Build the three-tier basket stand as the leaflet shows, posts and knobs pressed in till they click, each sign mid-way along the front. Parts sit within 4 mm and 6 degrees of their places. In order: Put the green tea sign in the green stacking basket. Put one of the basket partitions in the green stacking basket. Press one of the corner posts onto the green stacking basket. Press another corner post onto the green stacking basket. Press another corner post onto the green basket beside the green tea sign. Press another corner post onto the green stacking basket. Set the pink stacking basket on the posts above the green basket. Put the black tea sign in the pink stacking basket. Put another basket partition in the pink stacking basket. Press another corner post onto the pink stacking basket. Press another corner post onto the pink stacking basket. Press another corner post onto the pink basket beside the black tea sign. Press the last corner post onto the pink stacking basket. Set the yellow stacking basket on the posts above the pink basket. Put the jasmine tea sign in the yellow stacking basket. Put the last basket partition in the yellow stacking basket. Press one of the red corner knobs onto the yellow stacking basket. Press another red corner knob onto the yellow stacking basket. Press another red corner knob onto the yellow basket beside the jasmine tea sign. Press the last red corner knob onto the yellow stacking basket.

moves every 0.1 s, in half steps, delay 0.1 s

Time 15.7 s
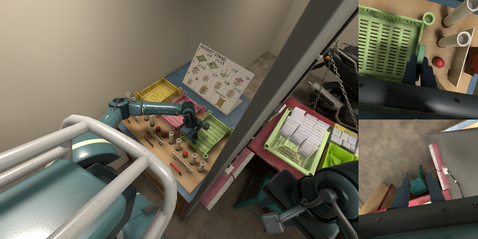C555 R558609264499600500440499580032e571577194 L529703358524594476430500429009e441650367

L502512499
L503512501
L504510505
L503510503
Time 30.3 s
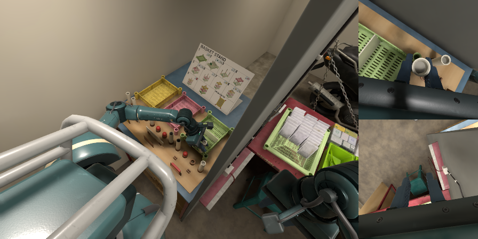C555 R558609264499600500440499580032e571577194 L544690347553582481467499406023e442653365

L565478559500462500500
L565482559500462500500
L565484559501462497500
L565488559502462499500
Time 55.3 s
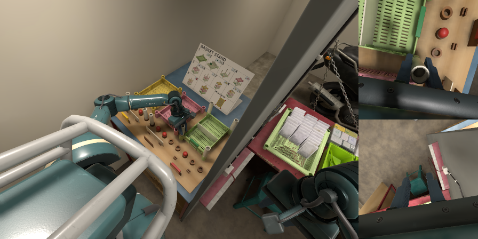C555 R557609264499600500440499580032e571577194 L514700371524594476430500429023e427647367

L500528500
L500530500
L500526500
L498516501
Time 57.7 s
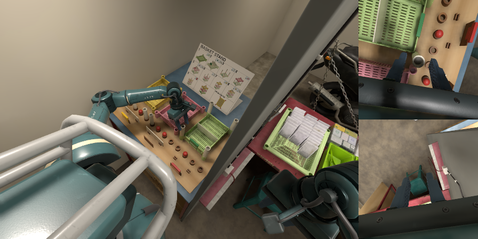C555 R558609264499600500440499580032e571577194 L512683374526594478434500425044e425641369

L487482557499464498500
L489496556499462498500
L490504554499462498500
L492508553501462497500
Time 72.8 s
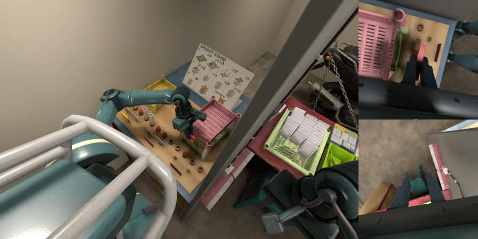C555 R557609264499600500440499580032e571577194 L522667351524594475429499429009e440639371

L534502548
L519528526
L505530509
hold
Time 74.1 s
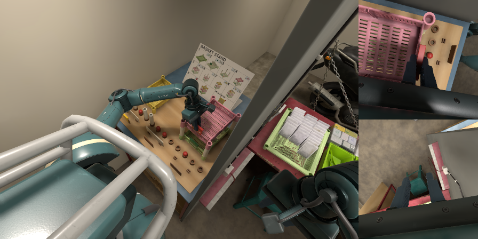C555 R558609264499600500440499580032e571577194 L529671359524594476430500429009e444641370

L501512504
L503510503
L503510503
L503512501
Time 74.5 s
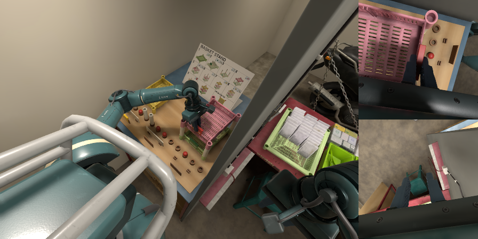C555 R558609264499600500440499580032e571577194 L529673359524594476429500429009e444641370

L500512500
L500512500
L500512500
L500512500
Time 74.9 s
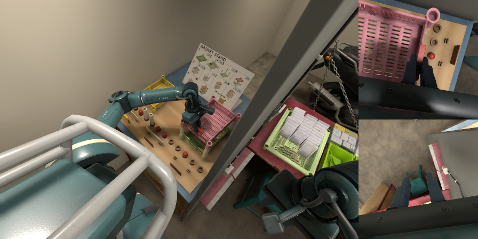C555 R558609264499600500440499580032e571577194 L529676359524594476430500429009e444642369

L500512500
L500512500
L500512500
hold
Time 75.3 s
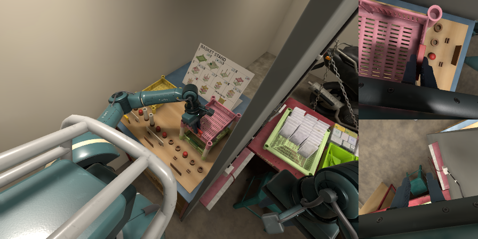C555 R557609264499600500440499580032e571577194 L529678359524594476430500429009e443643369

L500500500500500500500
hold
hold
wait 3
L500500500500500500523
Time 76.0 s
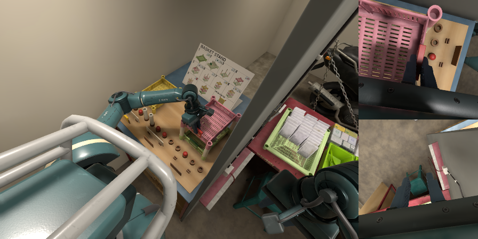C555 R557609264499600500440499580032e571577194 L529678359524594476430500429009e443643369

hold
hold
hold
hold
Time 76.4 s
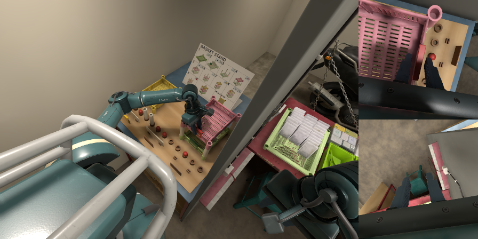C555 R558609264499600500440499580032e571577194 L529678359524594476430500429032e443643369

L498482501
L498456501
L481436506504502505500
L452432515507502510500
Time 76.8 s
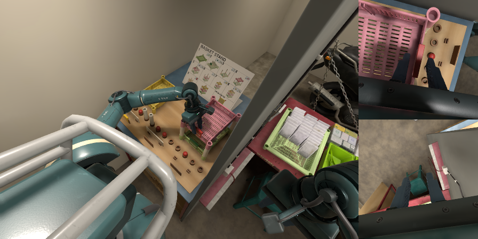C555 R558609264499600500440499580032e571577194 L529672360524594476429500429032e443640370

L420458519511500520500
L398498516515500527500
L390534510516502531500
L391554508516502531500
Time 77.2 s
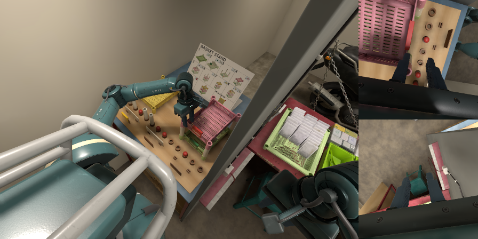C555 R557609264499600500440499580032e571577194 L512666363510598484429496429032e433635372

L399564507514500525500
L408570508509500516500
L418576514503500503500
L428582517495500491500
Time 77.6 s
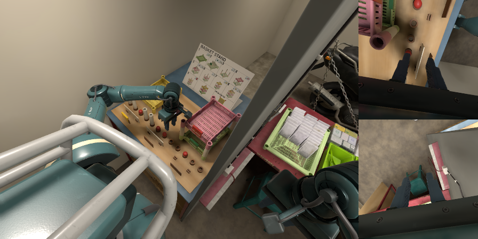C555 R558609264499600500440499580032e571577194 L491679364495600493430491429032e417634369

L441588519489500480500
L456592518487500473500
L471596514488498475500
L485598505491498480500
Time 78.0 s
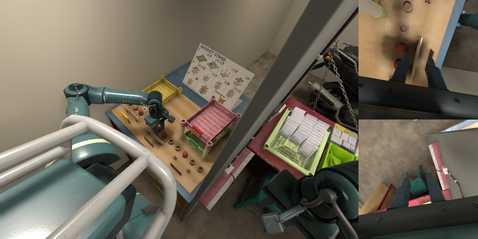C555 R557609264499600500440499580032e571577194 L479698368510599486429497430032e401628364

L496588499494500487500
L499574498498500494500
L502548499
hold
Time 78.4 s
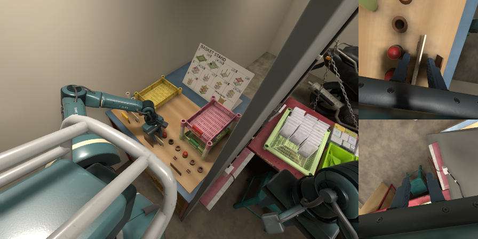C555 R558609264499600500440499580032e571577194 L478716368517597483429500429032e402632364

hold
hold
L500500500
L500500500500500500468
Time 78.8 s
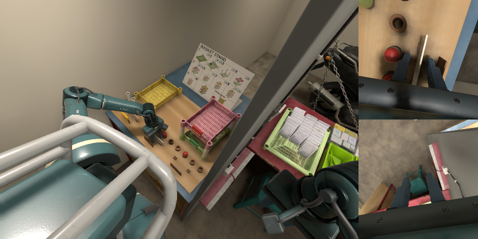C555 R558609264499600500440499580032e571577194 L478717368517597483429500429032e402632364

hold
L499500498
hold
L497500499
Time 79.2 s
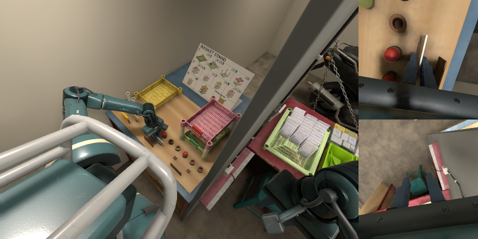C555 R557609264499600500440499580032e571577194 L478717368517597483429500429003e402632364

hold
hold
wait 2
L500482500
L500452500
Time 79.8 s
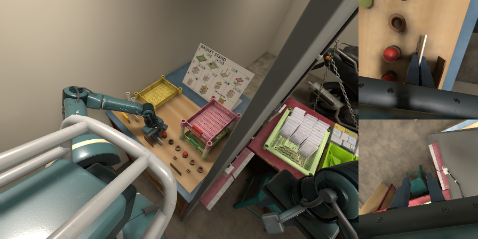C555 R558609264499600500440499580032e571577194 L478716368517597483429500429002e402631363

L502420499
L506400500
L515392501
L524390503501500502500
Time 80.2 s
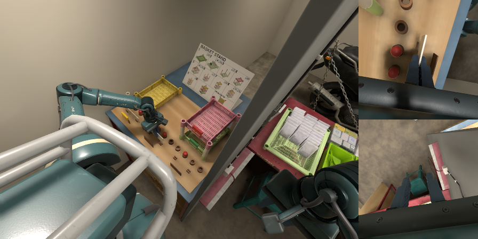C555 R557609264499600500440499580032e571577194 L479699368517597483429500429002e399625363

L535392504
L547398504
L563406507501500502500e567530527
L576416507e588532531
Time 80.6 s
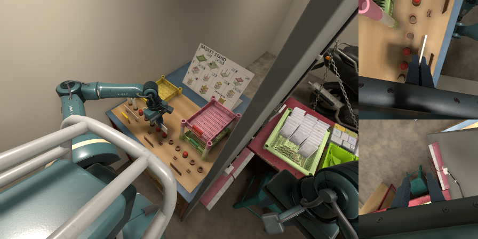C555 R557609264499600500440499580032e571577194 L487677368517597483430500429002e406628366

L588428507503500501500
L597440507503500503500
L604452509
L608462509503500501500
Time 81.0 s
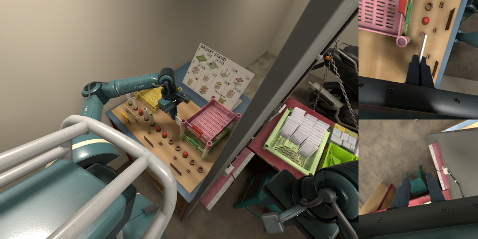C555 R557609264499600500440499580032e571577194 L506663370514598484430499429002e431633372

L612470508504500501500e616484501
L614476508504500501500e611470494
L614482510504500501500e613466485
L614490510e614474474
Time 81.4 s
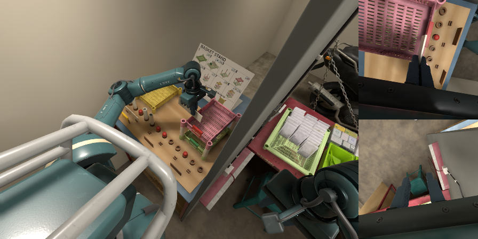C555 R557609264499600500440499580032e571577194 L529657372513598486429499429002e455628371

L610508509
L604528509504500499500
L574546508504500501500
L537558505
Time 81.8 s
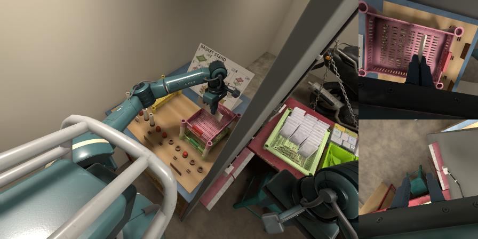C555 R558609264499600500440499580032e571577194 L551659374512598487429499429002e475625363

L510548505
L501526504
hold
hold
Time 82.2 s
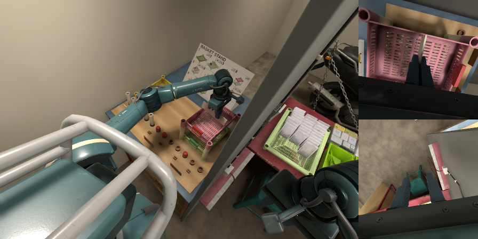C555 R557609264499600500440499580032e571577194 L553667374512599488429500429002e476628363

hold
L498504501
L496508501
L499512503
